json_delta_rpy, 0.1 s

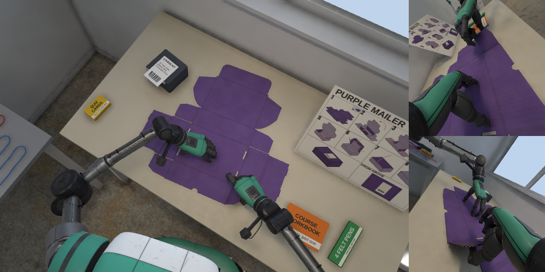R 408 -101 49, 18 36 -92, 62 68 38, 36, tips 14 11 112, 15 82 111, 6 43 74, -10 40 66, -21 39 59. L 494 55 15, 2 -2 -100, -6 100 -2, 93, tips 14 8 124, 21 -96 127, 4 -103 124, -12 -101 122, -28 -101 104. Base. Camera 149 -84 1197, 34 11 -93, 27 -96 -1

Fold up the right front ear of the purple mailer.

{"right": {"position": {"x": 1.8, "y": 16.5, "z": 0.6}, "rotation": {"roll": -0.5, "pitch": 0.0, "yaw": 0.5}, "grip": 0.36, "thumb": {"thumb_x": 0.3, "thumb_y": 1.1, "thumb_z": -0.7}}, "left": {"grip": 0.79}}
